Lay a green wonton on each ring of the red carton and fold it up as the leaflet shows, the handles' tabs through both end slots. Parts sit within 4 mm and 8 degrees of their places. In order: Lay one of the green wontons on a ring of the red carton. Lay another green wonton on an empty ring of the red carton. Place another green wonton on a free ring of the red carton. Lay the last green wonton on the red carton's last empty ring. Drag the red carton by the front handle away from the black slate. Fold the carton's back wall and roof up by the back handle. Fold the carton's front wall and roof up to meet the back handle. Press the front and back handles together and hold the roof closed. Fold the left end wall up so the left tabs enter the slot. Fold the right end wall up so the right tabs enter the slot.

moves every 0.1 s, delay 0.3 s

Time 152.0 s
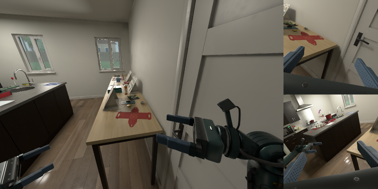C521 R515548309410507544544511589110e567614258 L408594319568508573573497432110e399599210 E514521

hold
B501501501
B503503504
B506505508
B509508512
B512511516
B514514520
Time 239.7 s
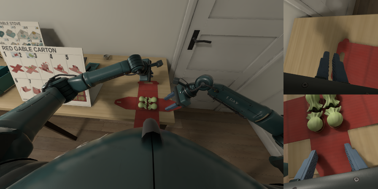C550 R533614326442582503505500600059e615574268 L516595366541568560494568427005e422568310 E505550

hold
R500500500500500500500
hold
hold
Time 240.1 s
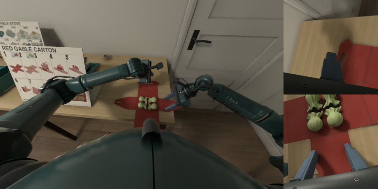C550 R533614326442582503505500600059e615574268 L516594365541567562494570429000e422568310 E505550

hold
hold
R500503500 L499504504493500501510
R500506500 L499507507486500501509
L500508507483500501500
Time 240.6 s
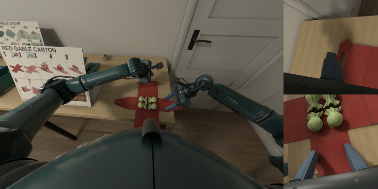C550 R533614326442581503505500600059e615574268 L516594365541567562494570429000e422568310 E505550

L500509507483500501512
L499508508483500501500
L499508507483501501504
L499508507483501501500
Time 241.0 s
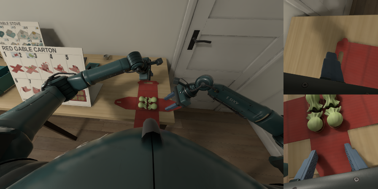C550 R533614326442581503505500600059e615574268 L516597368540579548493554416007e427564313 E505550

L500508507483500501504
L500507507483500501500
L500508507483500501500
L501513505487500501500
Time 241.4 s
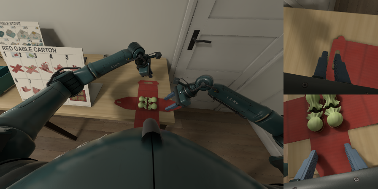C550 R533614326442581503505500600059e615574268 L515601371538589525492530405019e435561315 E505550

L502519504491500501500
L503523503
L504524502499500500503
L502521501
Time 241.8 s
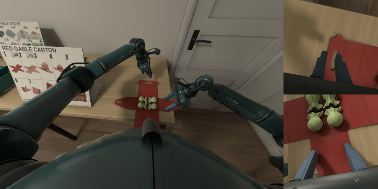C550 R533614326442581503505500600059e615574268 L516605373537593505491509401019e445559316 E505550

L500515501
L500508501
hold
hold
